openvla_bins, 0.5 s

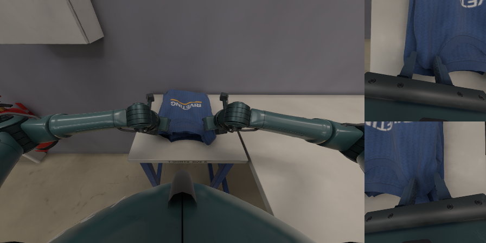R 122 16 538, -13 16 98, 98 -14 15, 36. L -91 19 540, 13 15 98, 98 16 -15, 36. Base. Head 0 46. Camera 1287, 0 -70 -72

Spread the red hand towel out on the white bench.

137 107 99 138 125 128 92 118 106 98 136 131 130 92 128 128 128 128 128
